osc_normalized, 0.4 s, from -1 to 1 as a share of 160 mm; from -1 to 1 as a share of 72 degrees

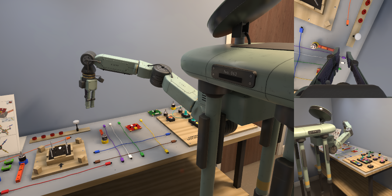R 736 428 186, 14 12 -98, 92 34 18, 19. Base. Camera -332 513 539, 88 -35 -31, -38 -92 -5

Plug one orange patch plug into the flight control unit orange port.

[0.024, 0.094, 0.011, 0.011, 0.005, -0.059, 0.68, 0.000, 0.000, 0.000]
